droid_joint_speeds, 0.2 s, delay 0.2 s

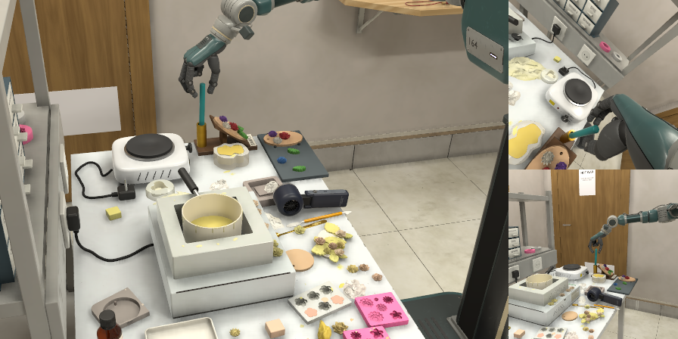R joints 65 63 -74 81 73 -46 13, 630 -363 169, 0 0 -100, 99 13 0, 28, tips 15 25 125, 24 68 125, 6 68 125, -9 40 66, -21 39 59. Torso joints 725. Base. Camera 896 1092 831, -23 -82 -52, -97 26 2

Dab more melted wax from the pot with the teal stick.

[0.00, 0.00, 0.01, -0.03, 0.03, 0.00, -0.04, 0.82, 0.001, 0.027, -0.001, 0.000, -0.026, 0.000, 0.000, -0.027, 0.000, 0.000, 0.000, 0.000, 0.000, 0.000, 0.000, 0.000, 0.000, 0.000, 0.00]
